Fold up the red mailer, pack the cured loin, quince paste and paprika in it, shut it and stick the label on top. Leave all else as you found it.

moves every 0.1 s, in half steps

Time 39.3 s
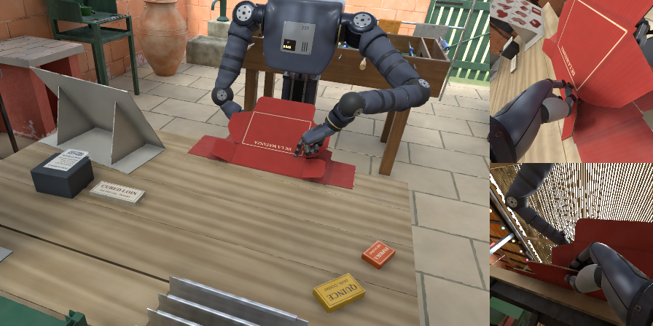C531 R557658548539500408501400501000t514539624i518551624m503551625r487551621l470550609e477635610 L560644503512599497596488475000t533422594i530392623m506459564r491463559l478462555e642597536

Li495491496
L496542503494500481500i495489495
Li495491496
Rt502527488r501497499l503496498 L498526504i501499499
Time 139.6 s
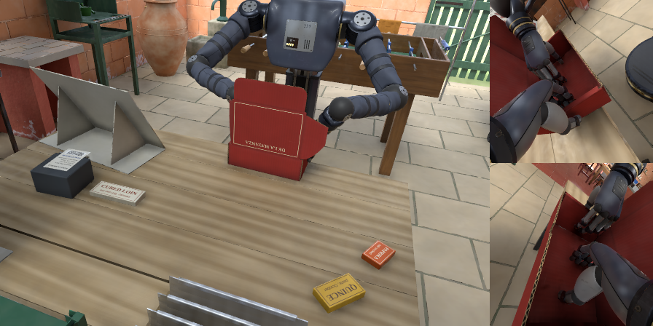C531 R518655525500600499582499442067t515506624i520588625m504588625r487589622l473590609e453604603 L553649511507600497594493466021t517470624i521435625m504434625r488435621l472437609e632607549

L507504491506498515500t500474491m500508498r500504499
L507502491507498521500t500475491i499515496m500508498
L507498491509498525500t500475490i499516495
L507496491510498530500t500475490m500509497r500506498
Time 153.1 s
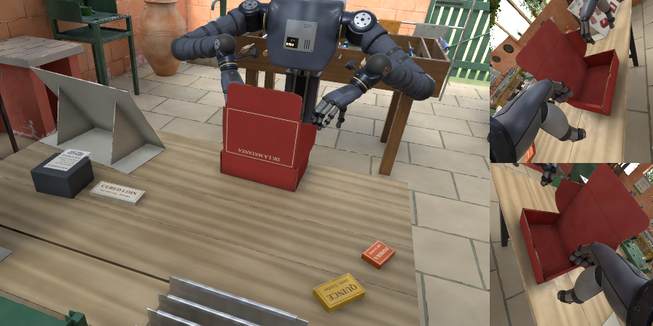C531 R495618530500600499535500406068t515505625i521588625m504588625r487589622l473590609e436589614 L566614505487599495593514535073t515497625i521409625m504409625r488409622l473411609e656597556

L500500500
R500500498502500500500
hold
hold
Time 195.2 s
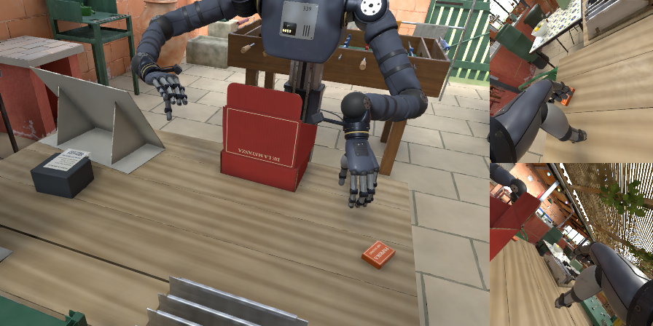C531 R452598485532571438548431446093t515493624i521600625m504601626r487601622l473598606e420569603 L570631438499600500487500599079t515501624i521406626m504406625r488405622l474408608e630597513

L529512447500466498500
L527510447498466498500
L527510447498468500500
L526510449500468500500
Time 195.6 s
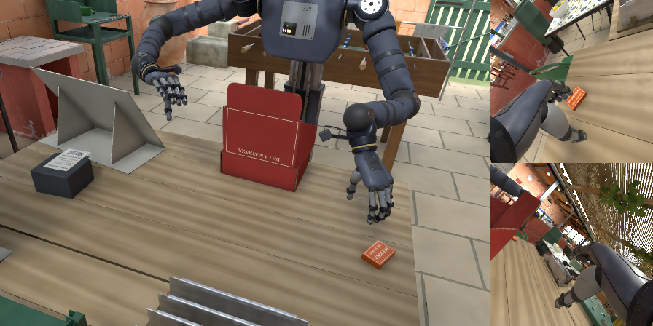C531 R452598484532571438548431445093t515493624i521600625m504601626r487601622l473598606e420569604 L575634427500600500465500594079t515501624i521406626m504406625r488405622l474408608e622597509

L526510449500466500500
L529512447498466500500
L529512447498466498500
L527510447498466498500
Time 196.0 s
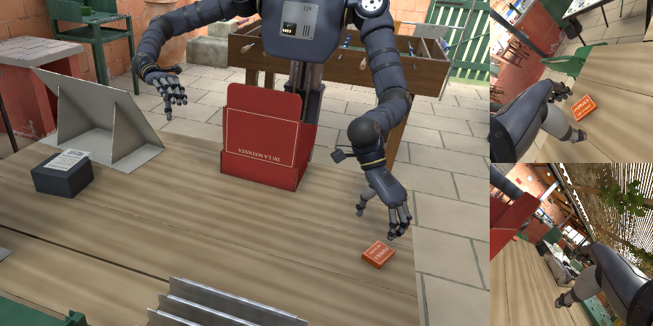C531 R452598484532571438548431445093t515493624i521600625m504601626r487601622l473598606e420569604 L582637414500600501439500580079t515501624i521406626m504406625r488405622l474408608e613594503

L524508451498470500500
L516506470500482500500
hold
hold
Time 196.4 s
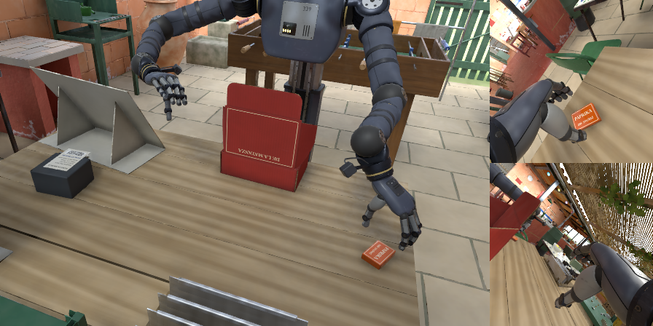C531 R452599484532571438548431445093t515493624i521600625m504601626r487601622l473598606e420569604 L585638408500600501431499572079t515501624i521406626m504406625r488405622l474408608e606589498

L500498502498500500500
hold
L500508500t500496500i500504500m500504500r500503500l499500500
L498548504500504500500i500502500m500501500r500504500
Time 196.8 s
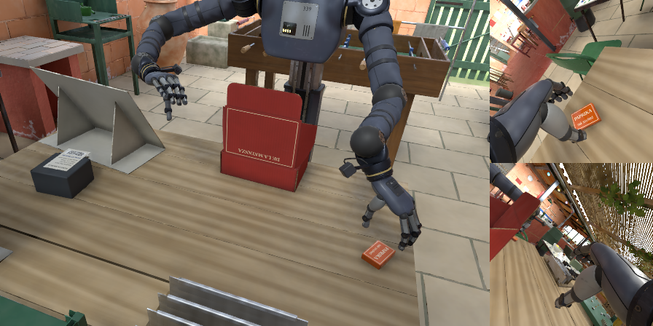C531 R452598485532571438548431446093t515493624i521600625m504601626r487601622l473598606e420569603 L585638408500600500431500572078t515500624i521407626m504407625r488406622l473409608e606590499

L495584507500508500500t500489501i499505501m500503500r500506500l499501501
L497578506t500495500i500504500m500505500l499501500
L500550502r500504500l499503500
L498528502t500499499m500505500r500504500
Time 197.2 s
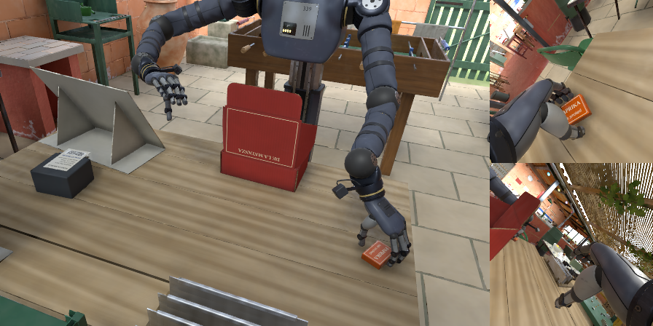C531 R452598484532571438548431445093t515493624i521600625m504601626r487601622l473598606e420569603 L584654410500600500433500575065t515492625i521412626m504413625r488412622l472413609e603592501

L500514500i500503500l500501500
Lt500495500
Lt500499500
Lt500495500m500502500r500505500l500505500
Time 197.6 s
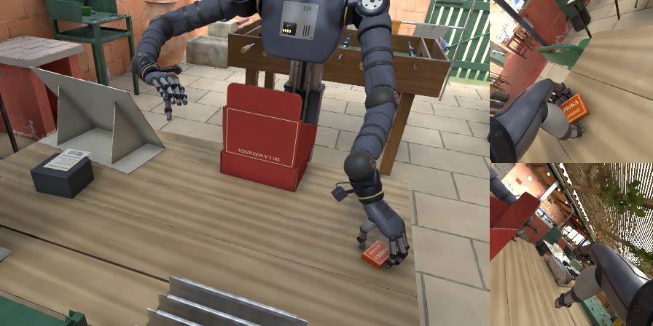C531 R452598484532571438548431446093t515493624i521600625m504601626r487601622l473598606e420569603 L584655409500600500433500575060t516490624i521415626m504415625r488415622l473413609e602592501

Lt499497500i500502500m500503500r500503500l500504500
Lt499489500i500510500m500512500r500510500l500511500
Lt500495500i500511500m500512500r500505499l500505500
Li500510500m500505500r500505499l500505500
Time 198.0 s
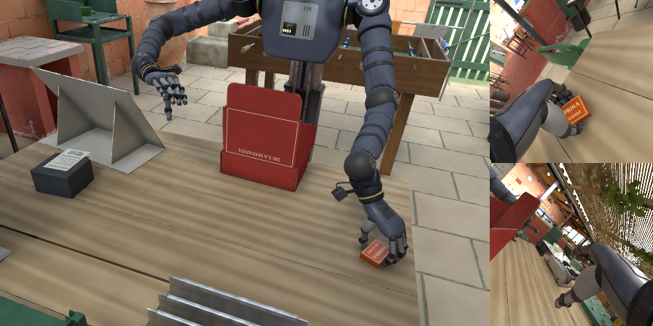C531 R452598485533571438548431446093t515493624i521600625m504601626r487601622l473598606e420569603 L584655409500600500433500575047t515485625i521423626m504424626r488423622l473422609e602592501

Lt500496499i500501499r500505500l500503500
Lt501483498i500504499m500501499
Lt502474495i499509498m500504498r500503500
L500498500t501473494i499512498m500506498r500504499
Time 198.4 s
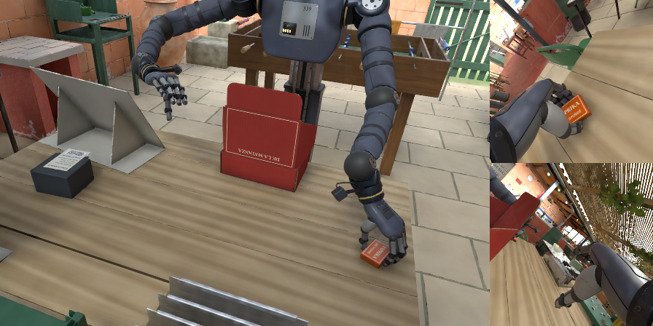C531 R452598485533571438548431446093t515493624i521600625m504601626r487601622l473598606e420569603 L584655409500600500433500574045t516482624i521422625m504423625r487424622l473425609e602592501

L500488500t501473494i500514498m501509498r500505499l500502500e510496497
L500474500i500515497
L500452500t500474493
L500438502m500508498
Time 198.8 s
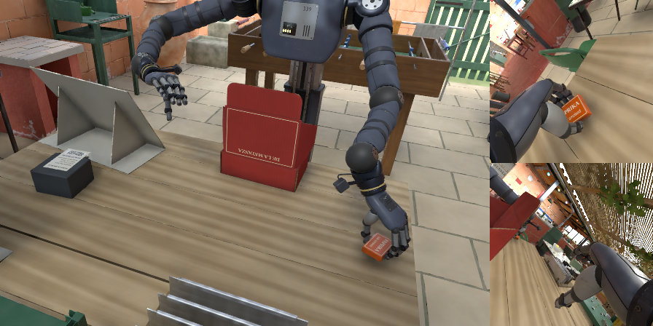C531 R452598484533571438548431446093t515493624i521600625m504601626r487601622l473598606e420569603 L584648409500600500433500575044t516482624i521423625m504423625r487425622l473427609e605592500

L500456500t499475494i500513498
L500486500
hold
hold
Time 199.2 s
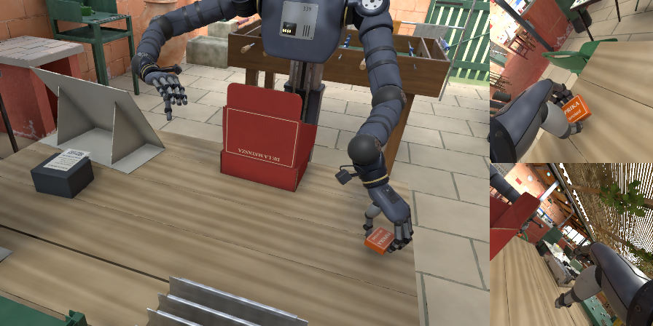C531 R452598484533571438548431446093t515493624i521600625m504601626r487601622l473598606e420569604 L584644409500600500433500574044t516483624i521423625m504423625r487425622l473427609e606591500

Lt499476494
Li500512498m501507498 B499500500
Lt499477495 B491500501
B476500504
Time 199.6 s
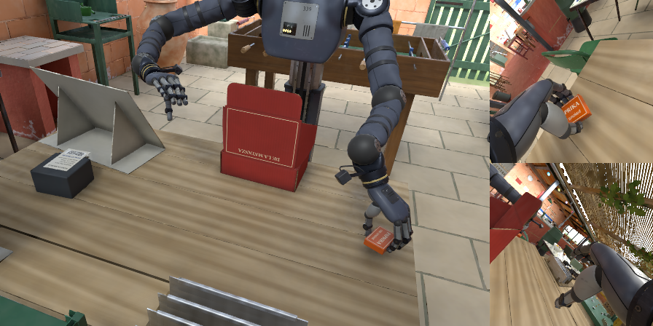C531 R452599485533572438548431445093t515493624i521600625m504601626r487601622l473598606e420569605 L584645410500600500433500575045t515483624i521423625m504423625r487425622l473427609e607591501

B462500507
B453499509
B450499510
B454499507
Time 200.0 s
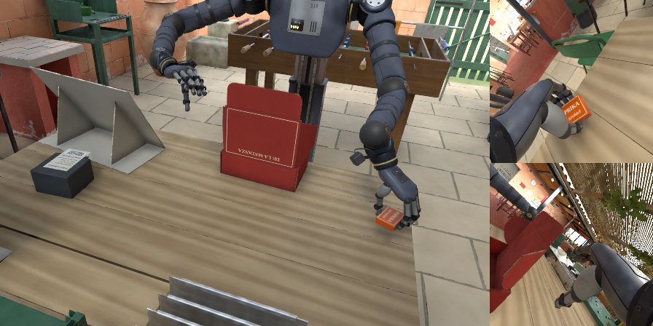C531 R464598504534571439549431447093t515493624i521600625m504601626r487601622l473598606e428569619 L599643433500600500431500573045t515483624i521423625m504423625r487425622l473427609e617591520

B465500504
B480500502
hold
hold
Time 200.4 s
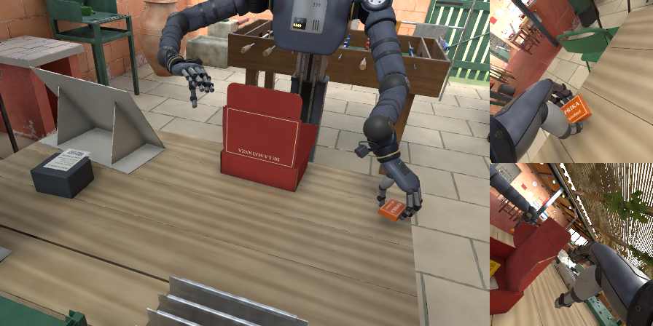C531 R467598510534571439549431447093t515493624i521600625m504601626r487601622l473598606e431569627 L602644439500600500431500572045t515483624i521423625m504423625r487425622l473427609e621591530

hold
hold
hold
hold
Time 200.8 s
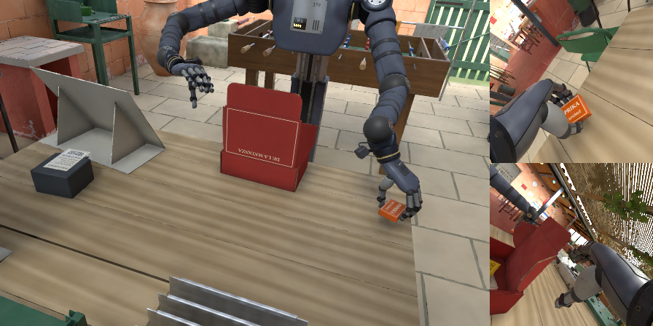C531 R467598510535571439549431447093t515493624i521600625m504601626r487601622l473598606e431569627 L602644439500600500431500572045t515483624i521423625m504423625r487425622l473427609e621591530

hold
hold
hold
hold
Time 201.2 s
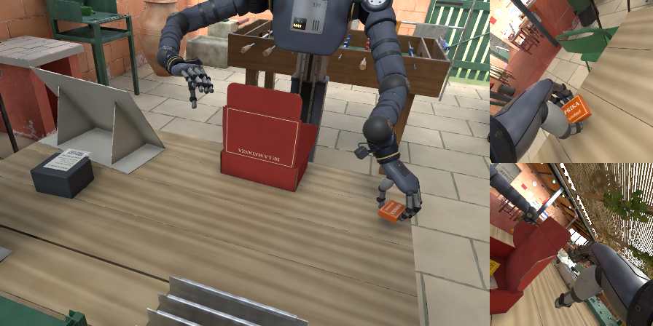C531 R467598509534571439549431447093t515493624i521600625m504601626r487601622l473598606e431569627 L602644439500600500431500572045t515483624i521423625m504423625r487425622l473427609e621591530

L473472507500508500500
L446448512500518500500
L436440512500522500500t499476495m500507499r501505498
L438440513500520500500
